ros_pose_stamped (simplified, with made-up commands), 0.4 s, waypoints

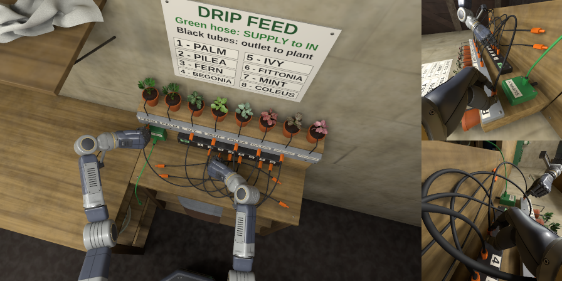R 720 10 842, 81 12 -57, -15 99 0, 1, tips 16 36 124, 16 58 125, 6 45 62, -10 43 56, -22 42 51. L 724 303 952, 81 -11 -57, 12 99 -1, 1, tips 15 -35 124, 17 -57 126, 7 -45 62, -10 -43 56, -22 -42 51. Base. Camera 345 -47 1985, 36 9 -93, 25 -97 1
right_pose: {position: {x: 0.7196, y: 0.0100, z: 0.8424}, orientation: {x: -0.065, y: 0.885, z: 0.033, w: 0.460}}
right_gripper: {position: 0.0011}
right_thumb: {thumb_x: 0.0156, thumb_y: 0.0358, thumb_z: 0.1237}
right_index: {index_x: 0.0159, index_y: 0.0584, index_z: 0.1252}
right_middle: {middle_x: 0.0062, middle_y: 0.0454, middle_z: 0.0624}
right_ring: {ring_x: -0.0103, ring_y: 0.0431, ring_z: 0.0558}
right_little: {little_x: -0.0221, little_y: 0.0422, little_z: 0.0506}
left_pose: {position: {x: 0.7244, y: 0.3027, z: 0.9525}, orientation: {x: 0.054, y: 0.886, z: -0.031, w: 0.460}}
left_gripper: {position: 0.0011}
left_thumb: {thumb_x: 0.0151, thumb_y: -0.0350, thumb_z: 0.1238}
left_index: {index_x: 0.0167, index_y: -0.0573, index_z: 0.1258}
left_middle: {middle_x: 0.0066, middle_y: -0.0448, middle_z: 0.0624}
left_ring: {ring_x: -0.0099, ring_y: -0.0429, ring_z: 0.0560}
left_little: {little_x: -0.0219, little_y: -0.0418, little_z: 0.0506}
base: {forward: 0.0000, left: 0.0000, turn_left: 0.000}

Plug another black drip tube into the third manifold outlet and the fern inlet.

right_pose: {position: {x: 0.7265, y: 0.0099, z: 0.8424}, orientation: {x: -0.065, y: 0.885, z: 0.033, w: 0.461}}
right_gripper: {position: 0.0000}
right_thumb: {thumb_x: 0.0172, thumb_y: 0.0518, thumb_z: 0.1177}
right_index: {index_x: 0.0186, index_y: 0.0424, index_z: 0.1192}
right_middle: {middle_x: 0.0061, middle_y: 0.0446, middle_z: 0.0630}
right_ring: {ring_x: -0.0107, ring_y: 0.0426, ring_z: 0.0556}
right_little: {little_x: -0.0217, little_y: 0.0422, little_z: 0.0505}
left_pose: {position: {x: 0.7313, y: 0.3029, z: 0.9532}, orientation: {x: 0.057, y: 0.886, z: -0.033, w: 0.460}}
left_gripper: {position: 0.0005}
left_thumb: {thumb_x: 0.0180, thumb_y: -0.0523, thumb_z: 0.1172}
left_index: {index_x: 0.0188, index_y: -0.0401, index_z: 0.1187}
left_middle: {middle_x: 0.0066, middle_y: -0.0448, middle_z: 0.0623}
left_ring: {ring_x: -0.0100, ring_y: -0.0427, ring_z: 0.0560}
left_little: {little_x: -0.0215, little_y: -0.0419, little_z: 0.0505}
base: {forward: 0.0002, left: 0.0000, turn_left: 0.000}
